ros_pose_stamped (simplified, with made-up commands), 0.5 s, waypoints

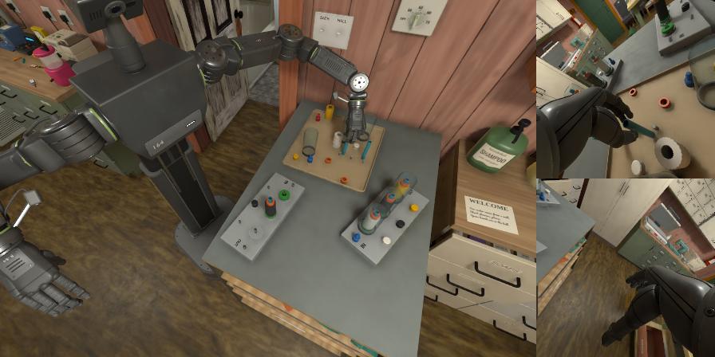R 324 -382 1174, 0 0 -100, 100 0 0, 81, tips 13 -10 103, 18 89 104, 3 90 105, -11 90 102, -24 88 86. L 460 500 960, 0 0 -100, -64 76 0, 19, tips 13 -23 104, 20 -53 105, 5 -55 105, -8 -34 55, -18 -33 50. Base. Camera 697 -198 1651, -41 41 -81, 75 67 -4
right_pose: {position: {x: 0.3238, y: -0.3819, z: 1.1738}, orientation: {x: -0.707, y: -0.707, z: 0.001, w: 0.001}}
right_gripper: {position: 0.0806}
right_thumb: {thumb_x: 0.0125, thumb_y: -0.0104, thumb_z: 0.1033}
right_index: {index_x: 0.0177, index_y: 0.0890, index_z: 0.1043}
right_middle: {middle_x: 0.0033, middle_y: 0.0896, middle_z: 0.1053}
right_ring: {ring_x: -0.0105, ring_y: 0.0899, ring_z: 0.1022}
right_little: {little_x: -0.0237, little_y: 0.0879, little_z: 0.0858}
left_pose: {position: {x: 0.4599, y: 0.4998, z: 0.9597}, orientation: {x: 0.343, y: -0.939, z: 0.000, w: 0.000}}
left_gripper: {position: 0.0185}
left_thumb: {thumb_x: 0.0129, thumb_y: -0.0230, thumb_z: 0.1041}
left_index: {index_x: 0.0199, index_y: -0.0535, index_z: 0.1053}
left_middle: {middle_x: 0.0051, middle_y: -0.0548, middle_z: 0.1049}
left_ring: {ring_x: -0.0084, ring_y: -0.0337, ring_z: 0.0555}
left_little: {little_x: -0.0183, little_y: -0.0332, little_z: 0.0502}
base: {forward: 0.0000, left: 0.0000, turn_left: 0.000}

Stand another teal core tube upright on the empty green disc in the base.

right_thumb: {thumb_x: 0.0125, thumb_y: -0.0103, thumb_z: 0.1033}
left_pose: {position: {x: 0.4601, y: 0.4999, z: 0.9555}, orientation: {x: 0.343, y: -0.939, z: -0.001, w: -0.001}}
left_gripper: {position: 0.0052}
left_thumb: {thumb_x: 0.0130, thumb_y: -0.0289, thumb_z: 0.1042}
left_index: {index_x: 0.0199, index_y: -0.0435, index_z: 0.1055}
left_middle: {middle_x: 0.0051, middle_y: -0.0471, middle_z: 0.1049}
left_little: {little_x: -0.0181, little_y: -0.0332, little_z: 0.0503}
base: {forward: 0.0001, left: -0.0001, turn_left: 0.000}
